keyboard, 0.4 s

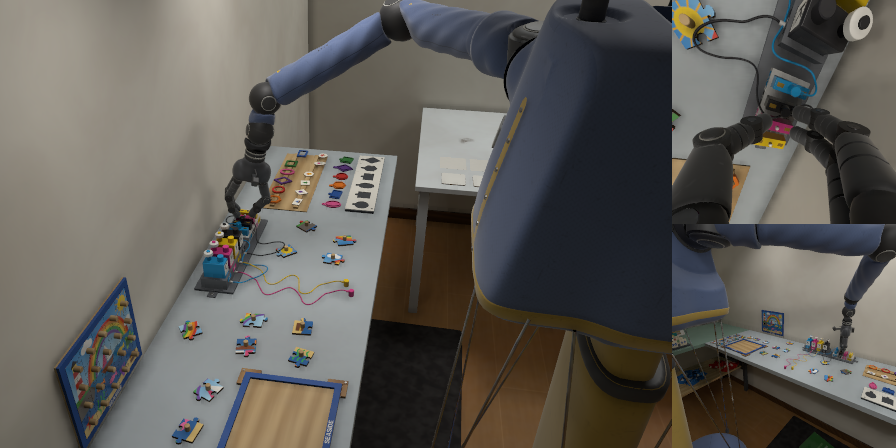R -266 953 1600, -23 97 0, -96 -23 -16, 24, tips 0 -27 178, 15 20 178, -15 19 178. Base. Camera 1842, 1 53 85, 100 -1 0

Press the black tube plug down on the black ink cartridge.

> d11 r1 w8 k2 l2 x6 thumb 0 4 -1
